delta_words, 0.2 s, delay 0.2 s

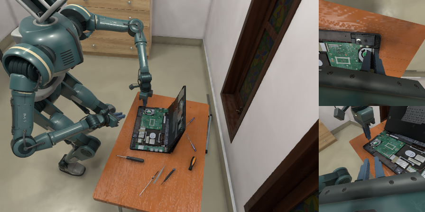R -168 938 841, 57 47 67, 76 0 -65, 14. L -42 997 1006, 0 100 2, 24 -2 97, 9. Base. Camera 1069, 4 71 70, 100 -5 0

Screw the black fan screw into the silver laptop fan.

R right 0 L down 1 away 3 ccw 50 tipright 1 close 9 B500500500
